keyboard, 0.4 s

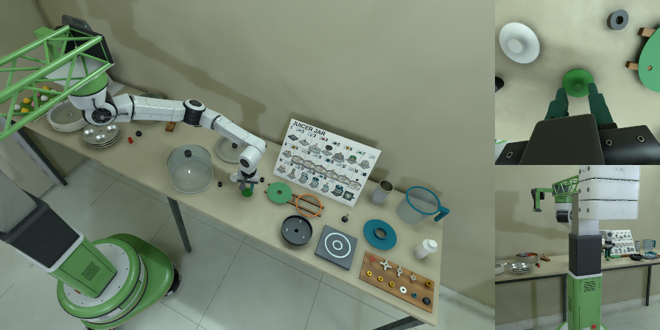R 48 1110 729, 0 100 0, 99 0 -11, 32. Base. Camera 1977, 3 79 62, 100 -4 0

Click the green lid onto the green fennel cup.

> d2 f16 w1
